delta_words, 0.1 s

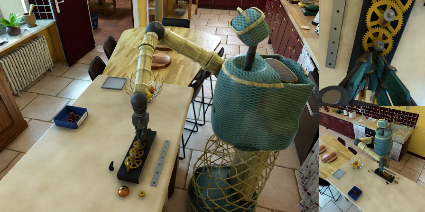R -101 924 939, 0 100 -1, -97 0 26, 12. Base. Camera 1037, 0 61 79, 100 0 0

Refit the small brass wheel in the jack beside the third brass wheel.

R right 1 down 5 near 1 tipaway 0 close 12 B500500500
